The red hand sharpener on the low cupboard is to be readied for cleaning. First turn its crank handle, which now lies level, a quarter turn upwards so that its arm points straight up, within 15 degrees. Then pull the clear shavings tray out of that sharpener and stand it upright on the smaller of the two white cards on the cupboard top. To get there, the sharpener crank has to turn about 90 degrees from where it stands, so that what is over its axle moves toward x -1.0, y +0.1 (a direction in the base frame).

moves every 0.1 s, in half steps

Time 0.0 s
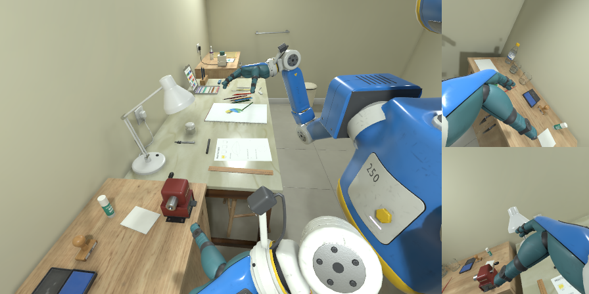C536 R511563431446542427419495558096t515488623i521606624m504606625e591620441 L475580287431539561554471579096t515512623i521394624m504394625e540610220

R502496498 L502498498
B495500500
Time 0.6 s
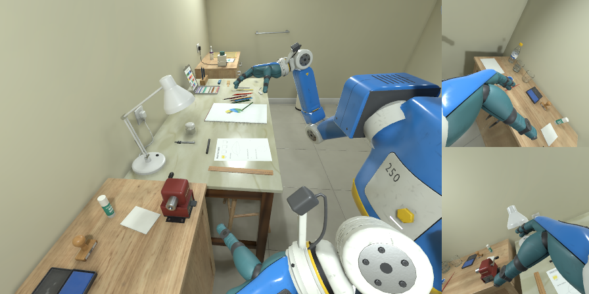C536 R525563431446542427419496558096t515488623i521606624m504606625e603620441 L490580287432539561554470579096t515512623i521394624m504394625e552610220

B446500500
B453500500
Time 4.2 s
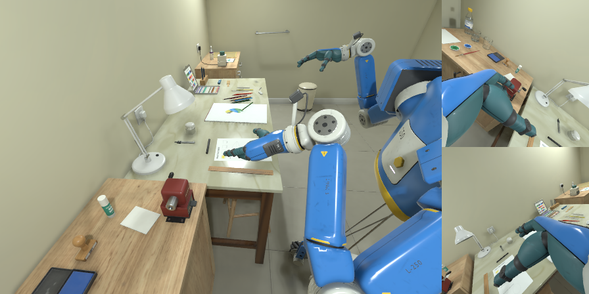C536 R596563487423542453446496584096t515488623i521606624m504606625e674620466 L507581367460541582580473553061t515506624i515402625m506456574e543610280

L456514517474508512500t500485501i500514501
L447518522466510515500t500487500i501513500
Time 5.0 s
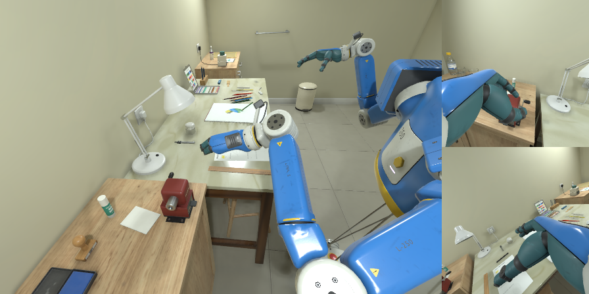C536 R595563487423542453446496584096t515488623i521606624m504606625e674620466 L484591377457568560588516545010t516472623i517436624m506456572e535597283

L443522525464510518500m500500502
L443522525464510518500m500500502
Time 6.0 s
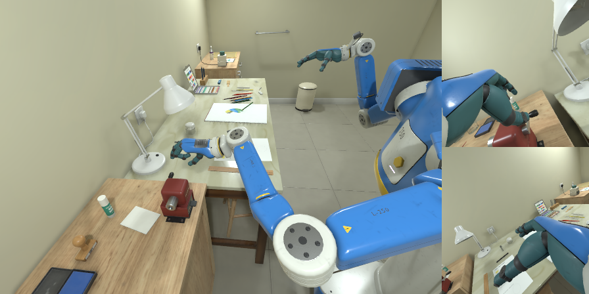C536 R595563487423542453446496584096t515488623i521606624m504606625e674620466 L458609386443580519582558504031t515485624i515421626m506456574e529590296

L469548507466510515500
L474542504472508512500
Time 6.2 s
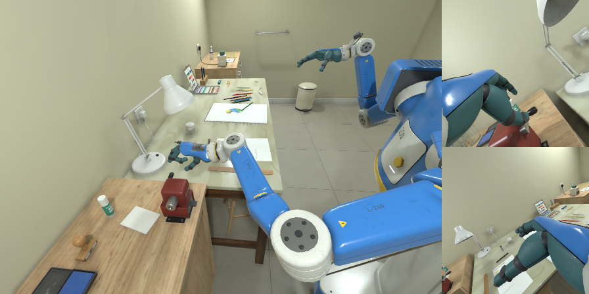C536 R595564487423542453446496584096t515488623i521606624m504606625e674620466 L454614386439579512579562494031t515485624i515421626m506456574e529590298

L484526500483506507500
L494510499492502503500
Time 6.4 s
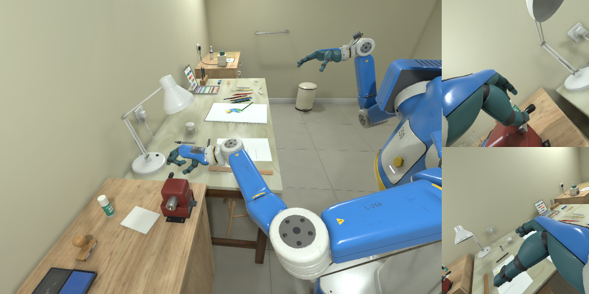C536 R595564487423542453446496584096t515488623i521606624m504606625e674620466 L453617387438578508577563489031t515485624i515421626m506456574e529591300

hold
hold
hold
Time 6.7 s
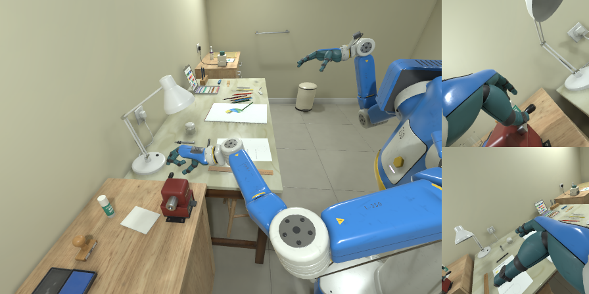C536 R595563487423542453446496584096t515488623i521606624m504606625e674620466 L453617387438578508577563490031t515485624i515421626m506456574e529591300

hold
hold
L501496496
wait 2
Lt500498501i500502500
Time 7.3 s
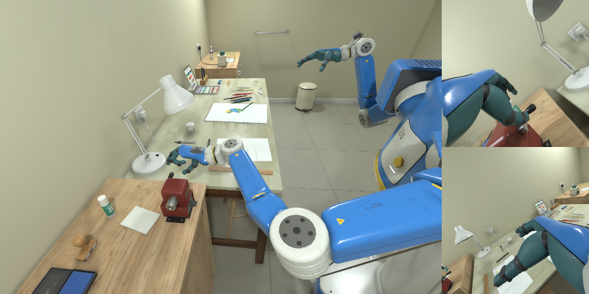C536 R596563487423542453446496584096t515488623i521606624m504606625e674620466 L453617387438578508577563490031t515485624i515421626m506456574e529591300

L492508499t500495501i500505500
L482520501t500495500i500505500
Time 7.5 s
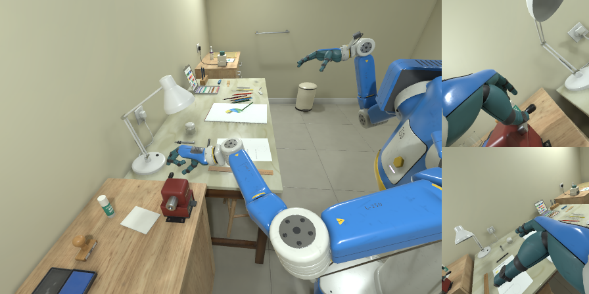C536 R596563487423542453446496584096t515488623i521606624m504606625e674620466 L452617387438578508577563490029t515484625i515423626m506456574e529591300

L474534502t500495500i500506500
L470538503t500495500i500506500
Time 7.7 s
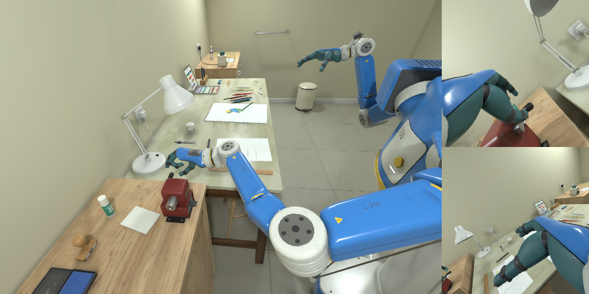C536 R596563487423542453446496584096t515488623i521606624m504606625e674620466 L450621387438578508577563490024t515480625i515426626m506456574e529592302

L468542503t500496500i500506500e502508524
L468540503t500495500i500506500
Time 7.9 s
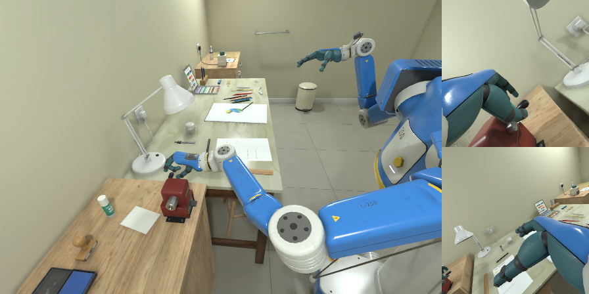C536 R595564487423542453446496584096t515488623i521606624m504606625e674620466 L446625387438578508577563490019t515478625i515430626m506456574e530593304

L472532502t500495500i500507500
L480524501t500495500i500507500
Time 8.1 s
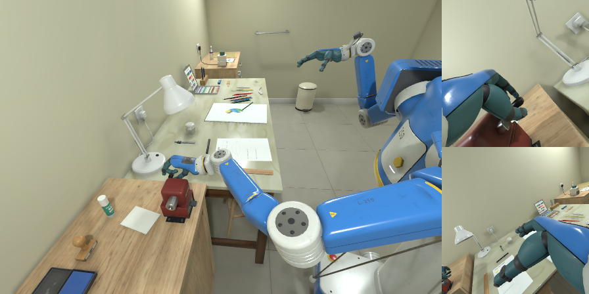C536 R595564487423542453446496584096t515488623i521606624m504606625e674620466 L443629388438578508577563490015t515475625i515433626m506456574e530594306

L490512498t500494500i500507500
Lt500494500i501507500
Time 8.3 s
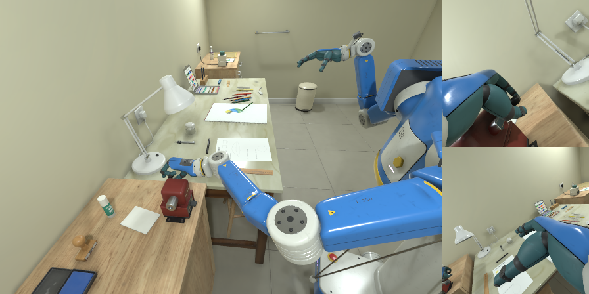C536 R595564487423542453446496584096t515488623i521606624m504606625e674620466 L442631388438578508577563490009t515472625i515438626m506456574e530595308

L502498498t500495500i501507500
Lt500494500i501507500
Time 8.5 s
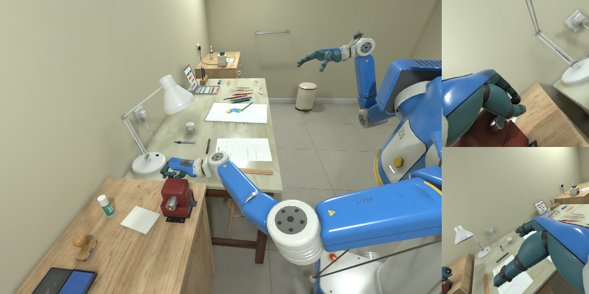C536 R596563487423542453446496584096t515488623i521606624m504606625e674620466 L442631388438578508577563490004t515468625i516442626m506456574e530595308

Lt500494499i501507499
Lt500494499
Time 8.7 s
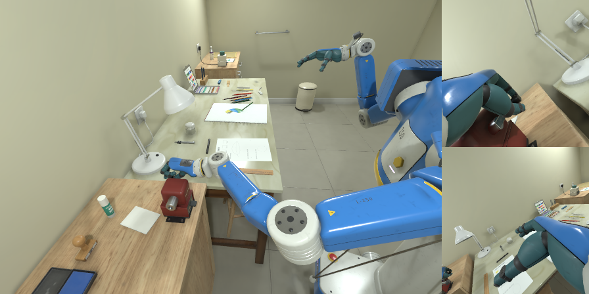C536 R596563487423542453446496584096t515488623i521606624m504606625e674620466 L442631388438578508577563490000t515465625i516446626m506456574e530595308

Lt500497499i500504499
Lt501492497i501508497m500500498
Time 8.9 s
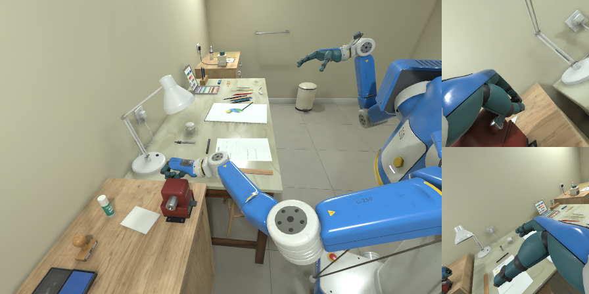C536 R595563487423542453446496584096t515488623i521606624m504606625e674620466 L442631388438578508577563490000t515464624i517449625m506456574e530595308

Lt501485495i502514494m500500497
L502494498500502502500t502481493i504517492m500500497
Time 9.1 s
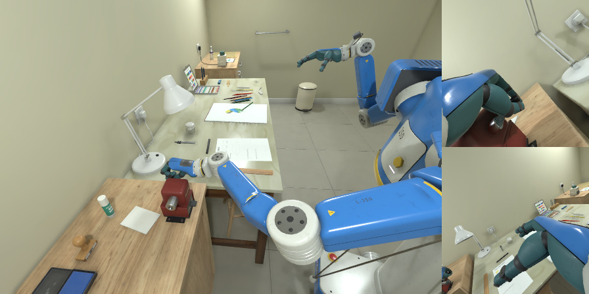C536 R595564487423542453446496584096t515488623i521606624m504606625e674620466 L442631388438578508577563490000t515463624i517452624m506456572e530595308

L502488498501502504500i503515493m500500497
L504480497501500506500m500500497
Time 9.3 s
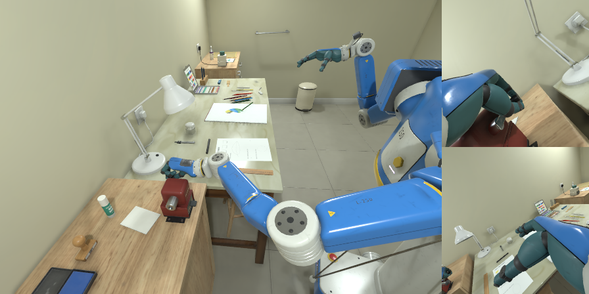C536 R595563487423542453446496584096t515488623i521606624m504606625e674620466 L442630388437577509576564489000t515462624i517452624m506456570e530595307

L508472497501500508500m500500497
L512468496501500508500m500500497
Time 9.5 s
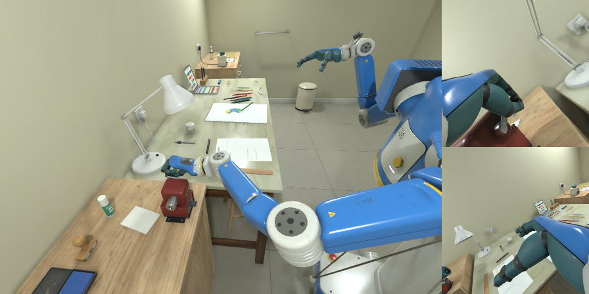C536 R595564487423542453446496584096t515488623i521606624m504606625e674620466 L442628388434575509574566489000t515462624i517452624m506456568e530595307

L516466496501500510500m500500497
L521466495501500510500m500500497
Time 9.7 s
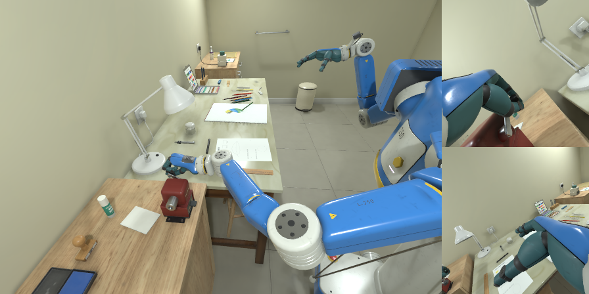C536 R595563487423542453446496584096t515488623i521606624m504606625e674620466 L443625388432573509572569490000t515461624i517452624m506456566e530595305

L528468496502500512500m500500497
L530474496502500512500m500500497
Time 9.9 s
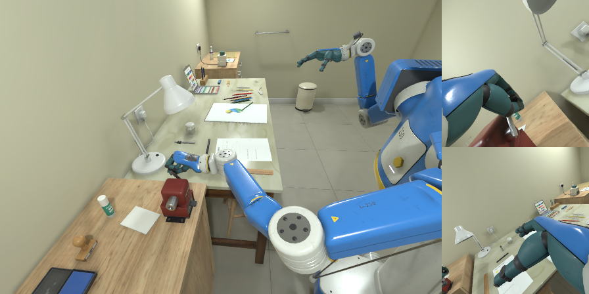C536 R595563487423542453446496584096t515488623i521606624m504606625e674620466 L446622388429570510569571490000t515461624i517452624m506456564e530595304

L529478494501500510500m500499498
L529482494501500510500e502500486
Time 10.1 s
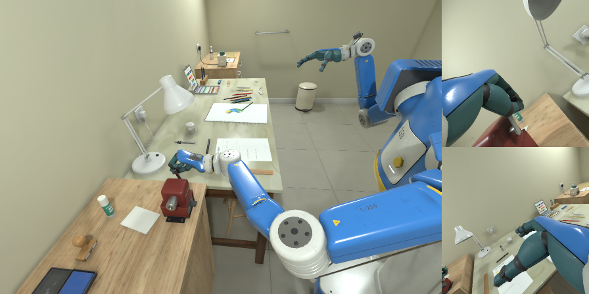C536 R595564487423542453446496584096t515488623i521606624m504606625e674620466 L449620387427568510567574490000t515462624i517452624m506455563e530595302

L527486494501500508500e500500490
L523488494501500508500i503515493e501502492
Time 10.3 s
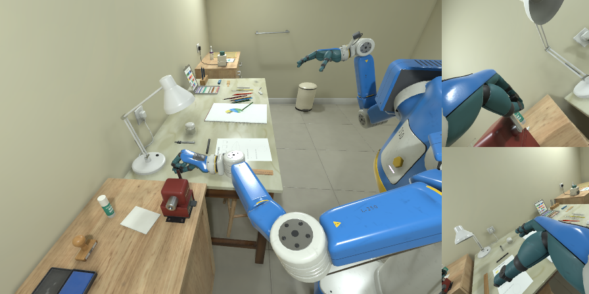C536 R595564487423542453446496584096t515488623i521606624m504606625e674620466 L451620387425565510565576491000t515462624i517452624m506455563e531595301

L516488496
L510488497
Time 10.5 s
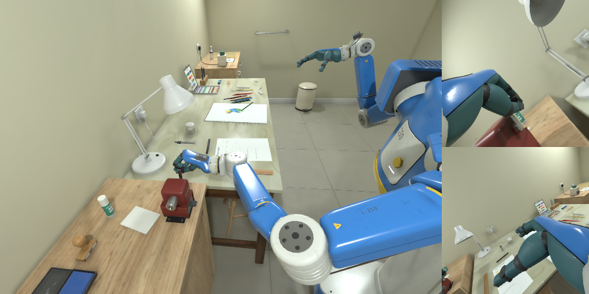C536 R595564487423542453446496584096t515488623i521606624m504606625e674620466 L452620387424564510564577491000t515462624i517453624m506455563e531596300

Lt502482493
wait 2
L504492497t501491497i501507497
L502494498t500499500i500499500
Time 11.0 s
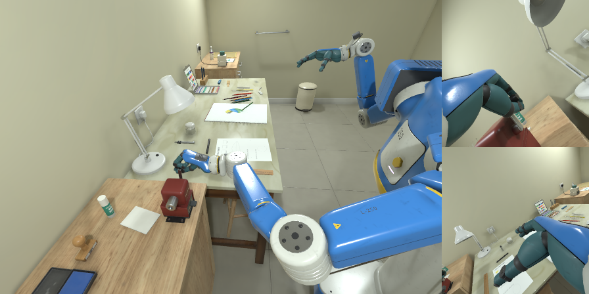C536 R595564487423542453446496584096t515488623i521606624m504606625e674620466 L452620387424564510563577491000t515463624i517453624m506455563e531596300

L504492497t500502500i500498500
L506492497t500503500i499496500
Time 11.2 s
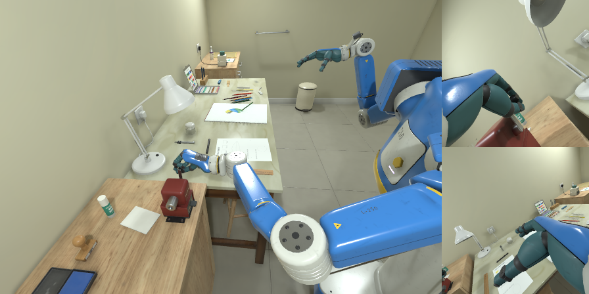C536 R595563487423542453446496584096t515488623i521606624m504606625e674620466 L452619387424564510563577491000t515465624i517451624m506455563e531596300

L506494497t500509500i498487501m500500502
L506494497t501523499i498474501m500500504
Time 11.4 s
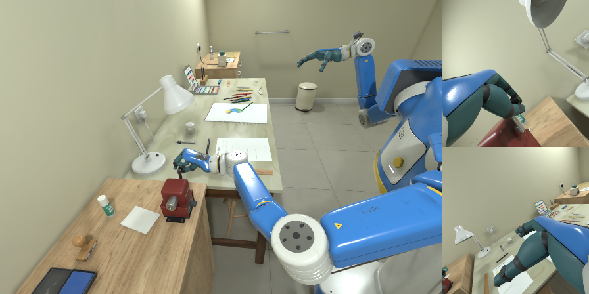C536 R595563487423542453446496584096t515488623i521606624m504606625e674620466 L452619387424564510563577491002t515468624i517448624m506455563e531596300

L507494495t501525499i499474501m500500505
L513490494t500512500m500501508
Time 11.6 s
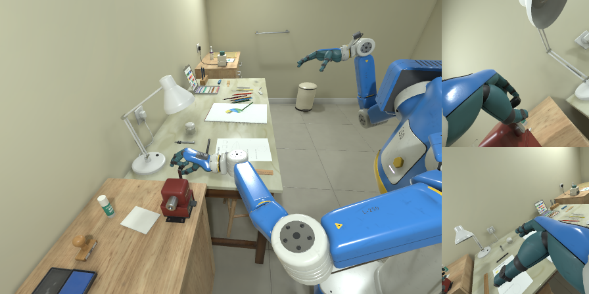C536 R596564487423542453446496584096t515488623i521606624m504606625e674620466 L453618387424564510564577491027t515484624i515429625m506455566e531596299

L527480492t500502500i500492500m500501507
L541468492
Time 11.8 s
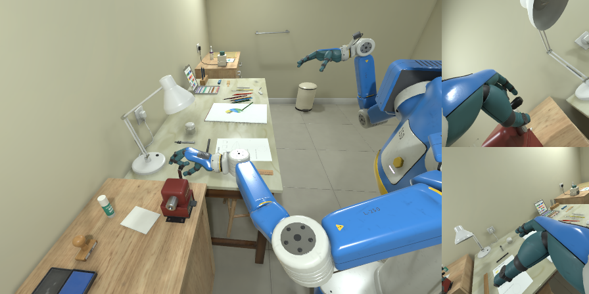C536 R595564487423542453446496584096t515488623i521606624m504606625e674620466 L455617386424564510564577491034t515488624i516422625m506456572e531595298

L547468489504496499500t500498500m500500502
L546476485510492499500m500500501e502500488
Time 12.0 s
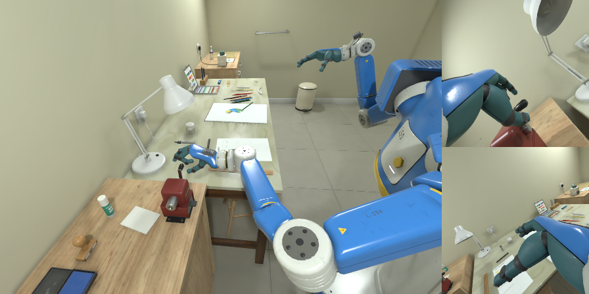C536 R596563487423542453446496584096t515488623i521606624m504606625e674620466 L459613385424564510564577492033t515486624i515421625m506456573e531595296

L542488484518486497500
L536496482526480498500
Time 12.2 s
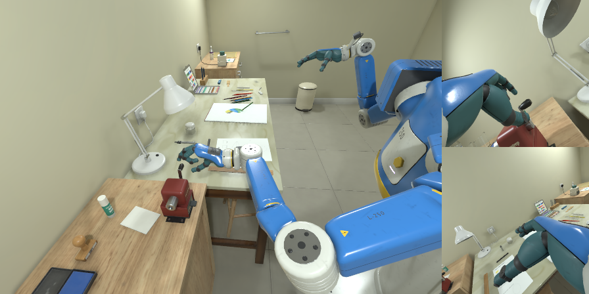C536 R596563487423542453446496584096t515488623i521606624m504606625e674620466 L464612384424564511565576499032t515486624i515421625m506456574e531596295

L534504481530474497500
L534508481532474495500
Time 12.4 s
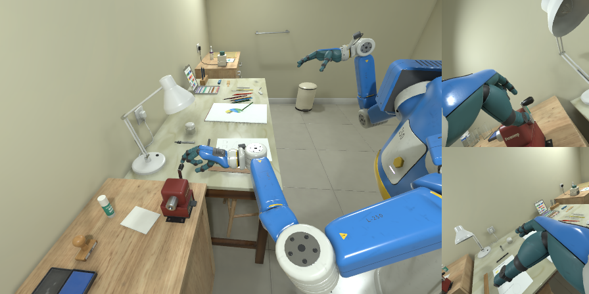C536 R595563487423542453446496584096t515488623i521606624m504606625e674620466 L467613382424564511565575512032t515486624i515421625m506456574e533599296

L533508479532474495500
L535508478532474497500
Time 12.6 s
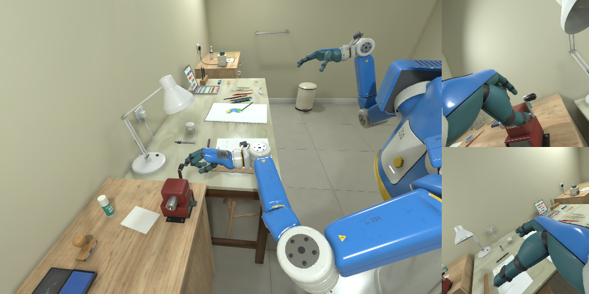C536 R595564487423542453446496584096t515488623i521606624m504606625e674620466 L470614381424564512565572526032t515486624i515421625m506456574e534603298

L533510479532472497500e515530520
L529512477530472497500
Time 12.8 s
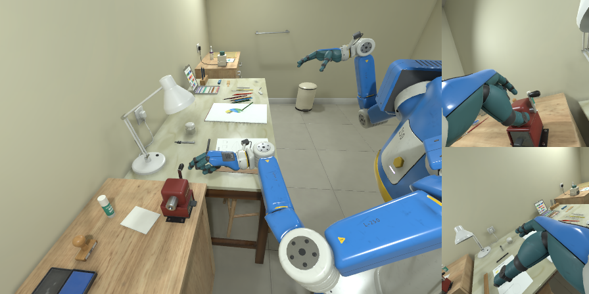C536 R596563487423542453446496584096t515488623i521606624m504606625e674620466 L473615379424564512563567539032t515486624i515421625m506456574e536607300

L525512478530474497500
L523514478532474497500
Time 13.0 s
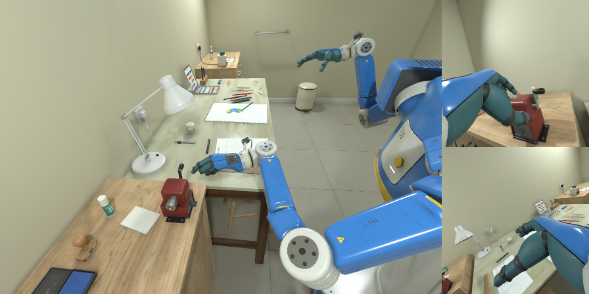C536 R595564487423542453446496584096t515488623i521606624m504606625e674620466 L476616377424563511559562551032t515486624i515421625m506456574e538609301

L519516479532474497500
L517518479532474495500
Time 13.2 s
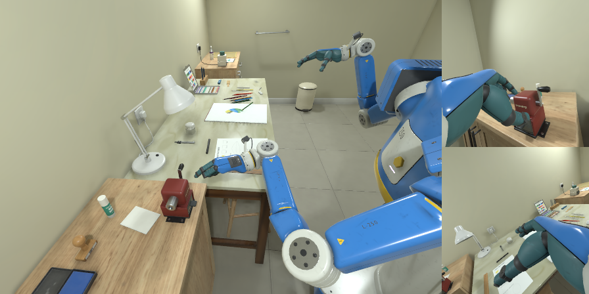C536 R595564487423542453446496584096t515488623i521606624m504606625e674620466 L478618375423563511554555563032t515486624i515421625m506456574e540613303

L511520478530474496500e530542524
L507520479532474497500e543554530
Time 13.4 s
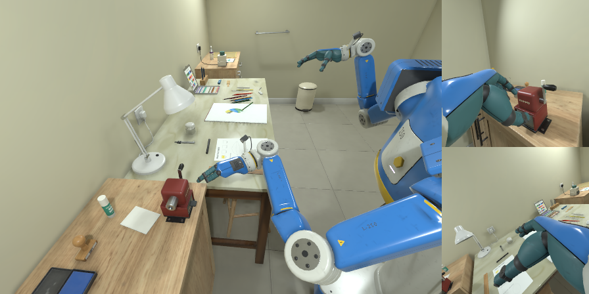C536 R595564487423542453446496584096t515488623i521606624m504606625e674620466 L479620373423563512550547573032t515486624i515421625m506456574e542617305

L505522477532474497500e554560534
L501524478532474497500e559558540
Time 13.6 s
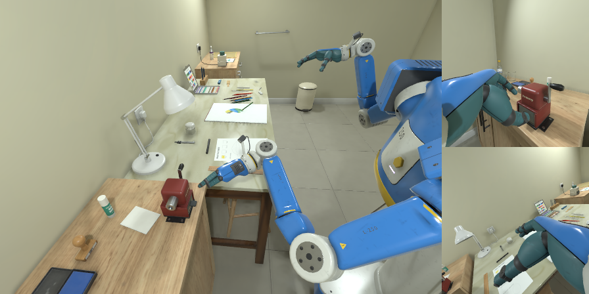C536 R595563487423542453446496584096t515488623i521606624m504606625e674620466 L479622371423563512543537582032t515486624i515421625m506456574e548623308

L497526478530474497500e559550544
L493528479530474497500e556542546
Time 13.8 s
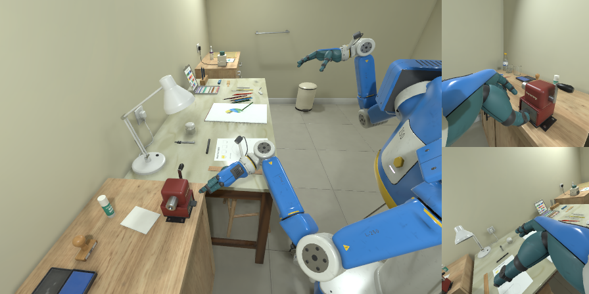C536 R596563487423542453446496584096t515488623i521606624m504606625e674620466 L479625369423563511536528589032t515486624i515421625m506456574e554628312

L490528477532474497500e540528540
L489530477532474497500
